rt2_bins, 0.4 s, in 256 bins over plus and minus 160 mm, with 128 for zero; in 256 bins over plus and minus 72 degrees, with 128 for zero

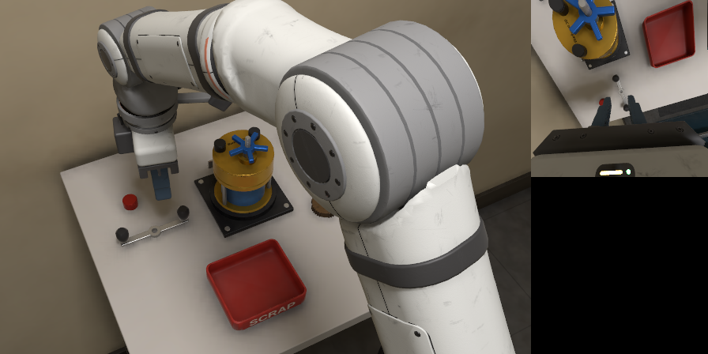R 621 95 113, 0 -1 -100, -97 23 0, 30. Camera 92 220 763, 56 -30 -77, -44 -90 3

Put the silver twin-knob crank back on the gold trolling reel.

0 129 142 89 128 128 149 186
